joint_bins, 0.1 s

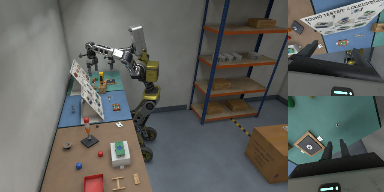R joints 96 58 -101 79 95 -86 20, 498 -382 111, -1 1 -100, 0 -100 -1, 25. L joints -3 135 14 84 134 -100 6, 363 415 397, 0 0 -100, 0 -100 0, 110. Torso joints 375. Base. Camera -282 1757 991, 14 -86 -49, -98 -17 2

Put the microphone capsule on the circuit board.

126 126 128 124 128 130 131 58 128 128 128 128 128 128 128 255 128 128 128 128
